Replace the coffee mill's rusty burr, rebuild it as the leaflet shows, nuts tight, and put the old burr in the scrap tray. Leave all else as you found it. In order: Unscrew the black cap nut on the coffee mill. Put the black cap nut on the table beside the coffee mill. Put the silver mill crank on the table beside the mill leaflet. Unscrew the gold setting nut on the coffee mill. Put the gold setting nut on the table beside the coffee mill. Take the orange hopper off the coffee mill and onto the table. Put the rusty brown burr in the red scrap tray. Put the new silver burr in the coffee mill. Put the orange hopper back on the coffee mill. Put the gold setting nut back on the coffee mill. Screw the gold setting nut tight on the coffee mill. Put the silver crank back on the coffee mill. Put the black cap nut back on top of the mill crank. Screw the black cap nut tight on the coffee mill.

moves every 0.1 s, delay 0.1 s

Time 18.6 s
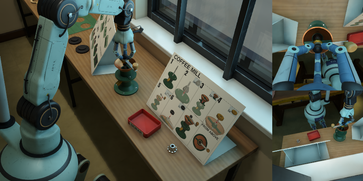C543 R485695527500600500507500400022t500481646i516510646m484510646e435603461

R500500500499446500500t500514494i484489491m516490491
R500500500499446500500t500515492i482488489m518489489
R500500500500446500500t500516492i481488489m519489489
R500499500500446500500
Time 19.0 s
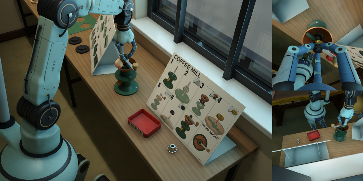C543 R485695527501600499577499437022t500481646i516510646m484510646e436603462

R500499500499447500500
R500500500499447500500
R500500500500446501500
R500499500500447501500
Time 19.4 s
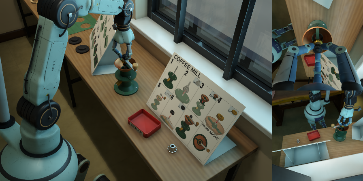C543 R485695527501600500599499512021t500481646i516510646m484510646e435603462

R500499500500446500500
R499499500499446500500
R499500500499446500500
R500500500500447500500
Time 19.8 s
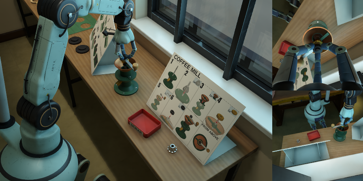C543 R485695527500600499560500580021t500481646i516510646m484510646e435603461

R500499499500446500500
R500499500499446500500
R500500500499445500500
R499500500500447500500
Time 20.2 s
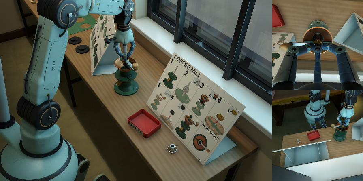C543 R485695527500600500483501598021t500481646i516510646m484510646e435603461

R499499500500446500500
R500499500499446500500
R500500500499447500500
R500500500500447500500
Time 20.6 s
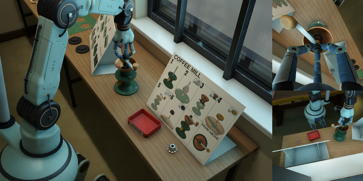C543 R485694527500600500417501556021t500481646i516510646m484509646e435603461

R500499500500445500500
R500499500499447500500
R500500500499447500500
R499500500500446500500t500515493i483488490
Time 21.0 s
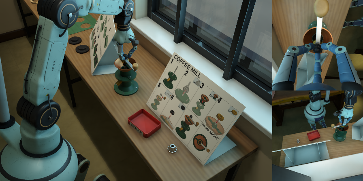C543 R485694527500600499403500478021t500481646i516510646m484509646e436603462

R499499499500461500500t500507497i492494496m509495496
Rt500499500i500501500m499500500
R500500500500512500500t500498500i502502500m498501500
R500500500500537500500t500497500i503502500m497502500
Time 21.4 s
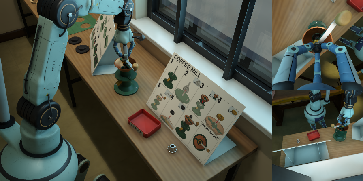C543 R485694527500600499420500440025t500479647i517510646m482510647e435603461

R500500500500551500500t500492500i507504500m492505500
R500500500501556500500m493504500
R500500500501556500500
R500500500500556500500i503501500
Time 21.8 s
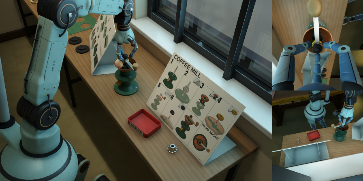C543 R485694527500600500401500511039t500472647i523514646m476514646e435603461

R500500500500554500500
R500500500500555500500
R500500500500554500500
R500500500500554500500
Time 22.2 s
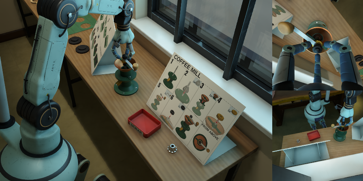C543 R485694527500600500441500581042t500471647i525515646m475514646e435603461

R500500500500556500500
R500500500501555500500
R500500500501554500500
R500500500500555500500
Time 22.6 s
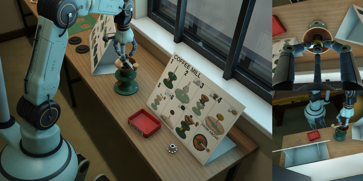C543 R484694527500600500520500598042t500471647i525515646m475514646e435603461

R500500500500555500500
R500500500500554500500
R500500500500556500500
R500500500500555500500
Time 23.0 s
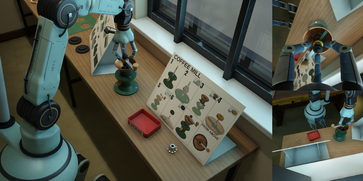C543 R484694527500600499586500551042t500471647i525515646m475514646e435603461

R500500500501555499500
R500500500501555499500
R500500500500555500500
R500500500500556500500
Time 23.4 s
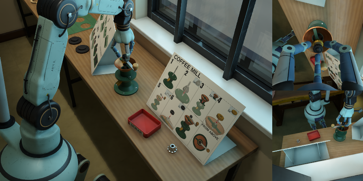C543 R484694527500600499592499460042t500471647i525515646m475514646e435603462

R500500500501555500500
R500500500501554500500
R500500500500555500500
R500500500500554500500
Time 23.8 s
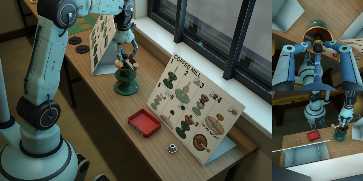C543 R485694527500600500542500409042t500471647i525515646m475514646e435603461

R500500500500549499500
R500500500500540499500t500501500m501500500
R500500500500526500500t500505500i496498500m504498500
R500500500500512500500
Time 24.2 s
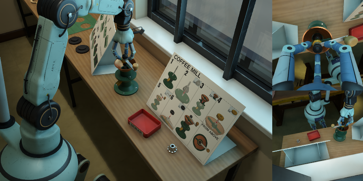C543 R485694527501600500476500403042t500471647i525515646m475514646e435603461

Rt500505500i496498500m504498500
R500500500500499500500t500505500i496498500m504498500
Rt500505500i496498500m504498500
Rt500505500i496498500m504497500
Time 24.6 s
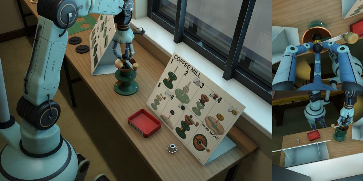C543 R485694527501600499471500404030t500478647i520512646m480512647e435603461

Rt500500499i496498500m504497500
Rt500499499i496497500m502499500
R500500500500499500500t500506498i496497498m505497498
R500500500500485500500t500513496i489493494m512493494
R500500500500464500500t500518493i482490489m519489489
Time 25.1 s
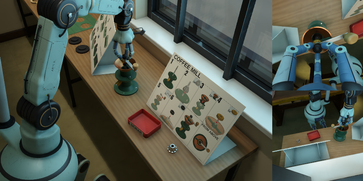C543 R485694527501600499472500404025t500479646i517510647m482510647e435603461

R499500500500451500500t500518492i482488489m520489488
R499500500500448500500
R500500499499447500500t500516492i483487489
R500500499499447500500
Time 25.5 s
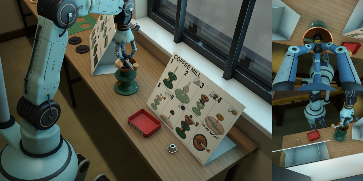C543 R485694527501600500537500407022t500482646i516511646m483509646e435603461

R500500499499446501500
R500499499500446501500
R500499500500446500500
R500500500500446500500
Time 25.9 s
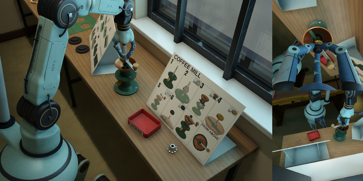C543 R485694527500600500592500462021t500482646i516511646m483509646e435603461

R500500500499447500500i483486489m520491489
R500499500499446500500
R500499500500447500500
R500500500500446500500
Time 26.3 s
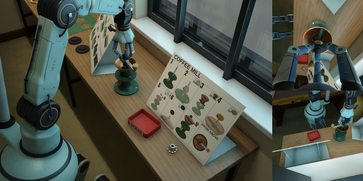C543 R485694527500600499591500541021t500482646i516510646m483509646e435603462

R500500500500446500500
R500500500499446500500
R500499500499447500500
R500499500500446500500
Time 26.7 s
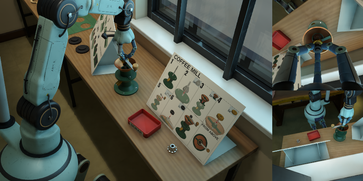C543 R485694527500600500532500595021t500482646i516510646m483509646e435603461

R500500500500446500500
R499500500499447500500
R499500500499447500500
R500500500500446500500
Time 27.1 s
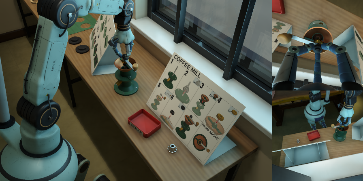C543 R485694527500600499445501583021t500482646i516510646m483509646e435603461

R499499500500447500500
R499499500499446500500
R499500500499447500500
R499500500500447500500
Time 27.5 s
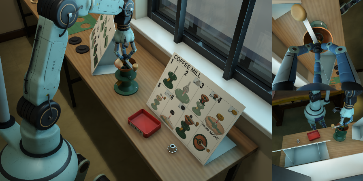C543 R485694527501600499404501527021t500482646i516510646m483509646e435603461

R499499499500446501500
R500500499500446501500t500515493i484487490m519492490
R500500500500462500500t500508497i492494496m510496496
Rt500499500i500500501m500500501
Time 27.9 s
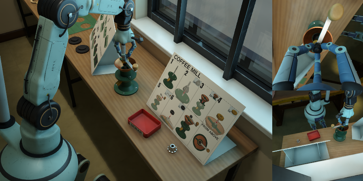C543 R485694527500600500414500448021t500481646i516510646m483509646e436603461

R499500500500512500500t500498500i502501500m498501500
R499500500500537500500t500496500i504502500m497502500
R500500500500551500500t500492499i507504499m493504499
R500500499500555500500t500492500m493504500
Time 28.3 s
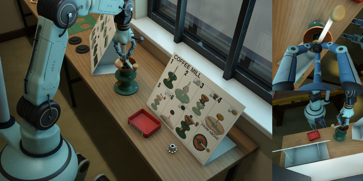C543 R484694527500600500408500460027t500478647i519511646m482510647e435603461

R500500500500555500500t500495500i504502500m495503500
R500500500500556500500
R500500500500555500500
R500500500500555500500
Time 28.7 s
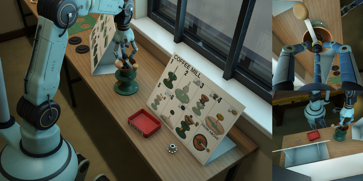C543 R484694527500600500408500540041t500471647i524514646m475514646e435603461

R500500500500555500500
R500500500501556499500
R500500500501555499500
R500500500500555500500
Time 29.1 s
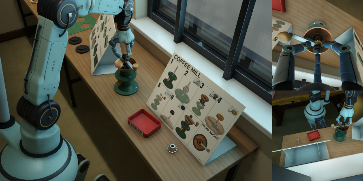C543 R485694527501600500468500595041t500471647i524514646m475514646e435603461

R501500500500555501500
R501500500501555500500
R500500500501555500500
R499500500500556500500
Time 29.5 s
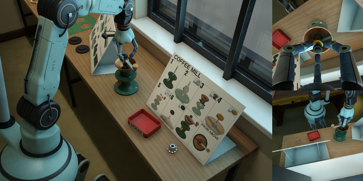C543 R485694527500600500549500587041t500471647i524514646m475514646e435603461

R500500500500554500500
R500500500500554500500
R500500500500556500500
R500500500501555500500
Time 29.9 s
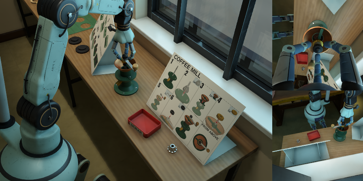C543 R485694527500600499598500522041t500471647i524514646m475514646e435603461

R500500500501556499500
R500500500500555499500
R500500500500555500500
R500500500500555500500
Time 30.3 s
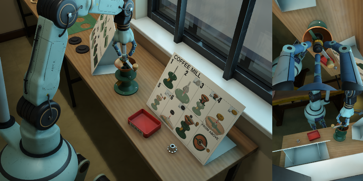C543 R485694527501600500582499442041t500471647i524514646m475514646e435603461

R500500500501555500500
R500500500501554500500
R500500500500548500500
R500500500500539500500t500501500m501500500
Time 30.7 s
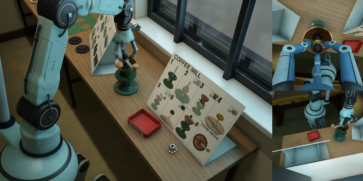C543 R485694527500600500512500401041t500471647i524514646m475514646e435603461

R500500500500527500500t500505500i497498500m504498500
R500500500500512500500
Rt500505500i497498500m504498500
R500500500500499500500t500505500i497498500m504498500
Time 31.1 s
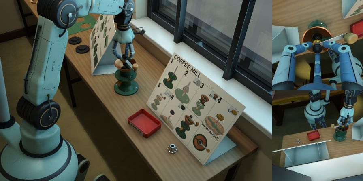C543 R485694527500600500471500404035t500475647i522513646m477513647e435603461

Rt500505500i497498500m504498500
Rt500505500i497498500m504497500
Rt500501500i496498500m504497500
Rt500500499m504497500
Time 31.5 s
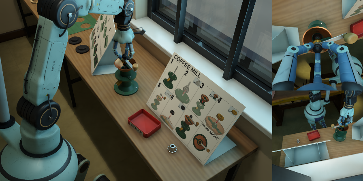C543 R485694527500600500472500404026t500480647i519511646m482511647e435603461

Ri496498500m500500499
R500500500500485500500t500507498i495498498m506497497
R500500500500464500500t500513495i488494494m513493493
R500500500500450500500t500514494i487492492m515492492
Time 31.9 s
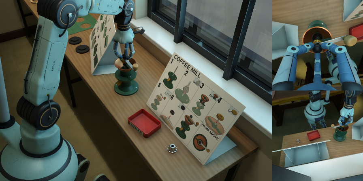C543 R485694527500600500488500401023t500480647i516510646m483509646e435603461

R499500500500446500500i487490492m516492491
R499500500499447500500t500514493i486489491m518491490
R500500500499447500500t500516493i484488490m519489490
R500500500500446500500i482488489m519488489
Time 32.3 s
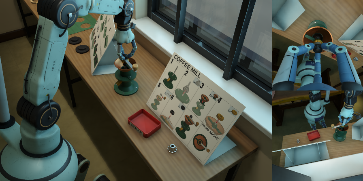C543 R485694527500600499562499422021t500481646i516510646m484510646e435603461

R500499500500446500500
R500500500500446500500
R500500500500445500500
R500500500499446500500
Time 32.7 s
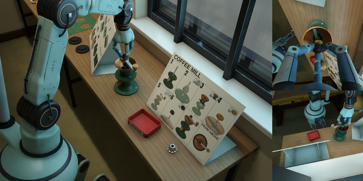C543 R485694527501600500600499492021t500482646i516510646m484509646e435603461

R500500500499447500500
R500500500500447501500
R500500500500447501500
R499500500499447500500
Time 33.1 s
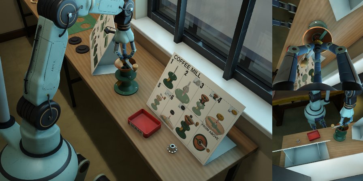C543 R485694527500600500575500566021t500482646i516510646m484509646e435603461

R499500500499446499500
R500500500500447500500
R500500500500446501500
R500500500500446500500
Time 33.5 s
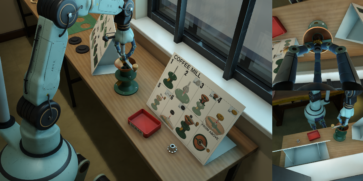C543 R485694527500600500503500600021t500481646i516510646m484509646e435603461

R500500500500447500500
R500500500499447500500
R500500500499447500500
R499500500500446500500
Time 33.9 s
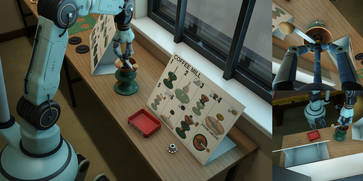C543 R485694527500600499429500571021t500481646i516510646m484509646e436603461

R500500500500446500500
R500499499500446500500
R500500500500446500500
R500500500500446500500
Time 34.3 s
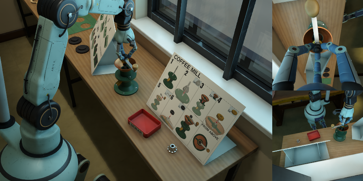C543 R485694527500600500400500497021t500481646i516509646m484509646e435603461

R500500500499448500500
R500497500500462500500
R500493500500482500500
R500489499t500516492i483487489m519489489
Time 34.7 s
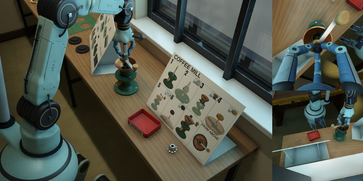C543 R485693527500600500422500437021t500481646i516509646m484509646e435603461

R500488500t500514493i485489491m516491491
R500491500t500512495i488491493m513492493
hold
R500499500
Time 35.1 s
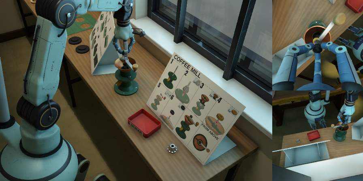C543 R485689527500600500423500436021t500481647i517509646m484510646e435602460

hold
hold
R499496496500506500500
R498489489500517500500
R496482477500530500500
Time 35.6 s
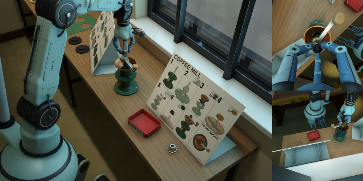C543 R484688526500600499420500439022t500481647i517509646m485510646e434602460

R495477466500541500500t500513494i486491492m513491493
R494485457500547500500t500514493i484490490m515489491
R492498451500550500500t500516492i482489489m517488490
R493517455500549500500t500517492i481489489
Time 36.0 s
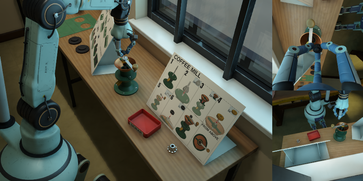C543 R482681512500600500400500492021t500481647i517509646m484509646e427597449

R494535464500550500500i482489489m518488489
R496547474499550500500
R497553482499550500500
R498553488500549500500
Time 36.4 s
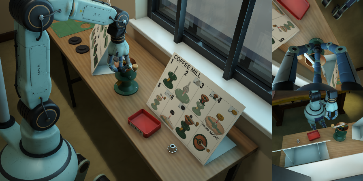C543 R480694496500600500422500563021t500481647i516509645m484509646e422595443

R499555491500550500500
R499554494500549500500
R499556496501550500500
R500549498501543500500
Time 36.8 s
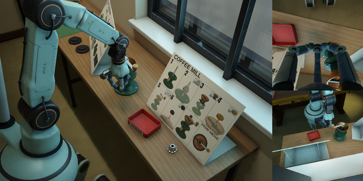C543 R479718492500600499486500599021t500481647i516509645m484509646e430598450

R500542499500533500500
R500535499500521499500
R500526500
R499519500
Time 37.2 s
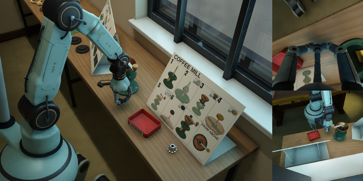C543 R479737491500600500536500593021t500481647i516509645m484509646e441604459

R500513500t500514493i485490491m515490491
R500508500t500512495i488492494m512492494
hold
Rt500513494i485492492m516491491
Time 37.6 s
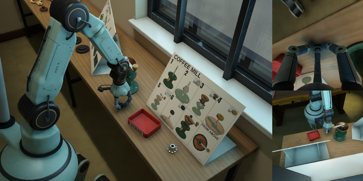C543 R479743491500600500537500593021t500481646i516509645m484509646e444607462

Rt500515493i483490490m518490489
Ri482490490m519489489
Rt500507497i491495496m509494496
Rt500499500i501500500m499500500
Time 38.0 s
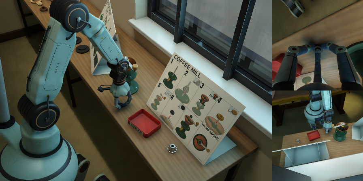C543 R479743491500600500537500593021t500482646i517510646m484510646e444607462

Rt500497500i502501500m498501500
Rt500495500i504502500m496502500
Rt500488500i509505500m490505500
Rt500487501i511507501m488506501
